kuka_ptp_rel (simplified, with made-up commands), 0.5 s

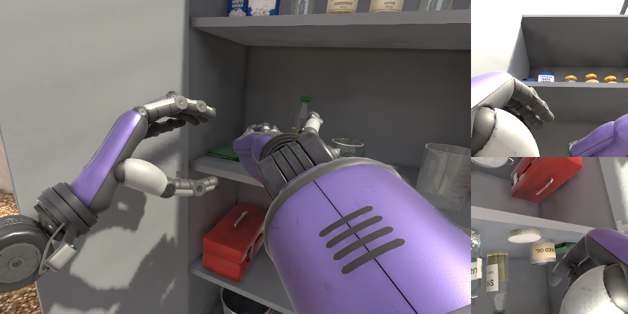R joints 10 12 -35 100 -21 -23 -104, 846 -90 160, 94 -1 35, 26 68 -69, 66, tips 27 19 218, 27 145 219, 11 76 130, -17 70 115, -37 68 104. L joints -16 -1 -20 100 2 31 20, 646 45 143, 84 -53 -14, -35 -32 -88, 119, tips 27 -9 218, 37 -154 219, 7 -155 219, -22 -156 213, -48 -159 190. Torso joints 704. Camera 217 -215 292, 87 39 -31, 42 -90 6

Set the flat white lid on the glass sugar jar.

R: PTP_REL {A1 10.71, A2 3.38, A3 -3.38, A4 -2.45, A5 32.92, A6 -12.58, A7 11.00}
R: GRIP(65.7)
L: PTP_REL {A1 1.04, A2 -0.32, A3 -1.64, A4 -3.22, A5 6.66, A6 5.21, A7 -4.10}
L: GRIP(119.4)
